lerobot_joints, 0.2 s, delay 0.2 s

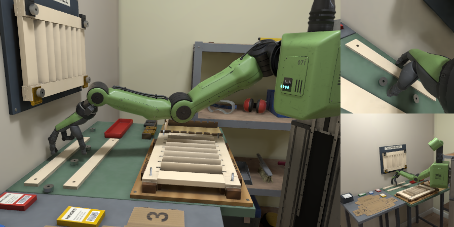R joints 51 18 54 -71 18, 708 -375 27, -2 -1 -100, 87 -49 -1, 87, tips 15 -4 125, 24 98 126, 7 98 125, -10 40 66. Torso joints 644. Base. Camera 774 510 364, -44 -87 -23, -90 44 4
{"j1.pos": 50.8, "j2.pos": 18.3, "j3.pos": 53.9, "j4.pos": -71.4, "j5.pos": 18.0, "grip.pos": 90, "thumb_x.pos": 14.6, "thumb_y.pos": -4.1, "thumb_z.pos": 124.7, "index_x.pos": 23.7, "index_y.pos": 97.6, "index_z.pos": 125.7, "middle_x.pos": 6.5, "middle_y.pos": 97.6, "middle_z.pos": 125.3, "ring_x.pos": -9.9, "ring_y.pos": 40.0, "ring_z.pos": 66.1, "t1.pos": 644.0, "forward.pos": 0.0, "left.pos": 0.0, "turn_left.pos": 0.0}

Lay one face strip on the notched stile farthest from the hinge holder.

{"j1.pos": 51.9, "j2.pos": 18.4, "j3.pos": 50.5, "j4.pos": -68.1, "j5.pos": 17.9, "grip.pos": 90, "thumb_x.pos": 14.7, "thumb_y.pos": -4.0, "thumb_z.pos": 124.8, "index_x.pos": 23.6, "index_y.pos": 97.7, "index_z.pos": 125.7, "middle_x.pos": 6.5, "middle_y.pos": 97.8, "middle_z.pos": 125.3, "ring_x.pos": -9.9, "ring_y.pos": 39.8, "ring_z.pos": 66.1, "t1.pos": 644.0, "forward.pos": -0.1, "left.pos": 0.0, "turn_left.pos": 0.0}
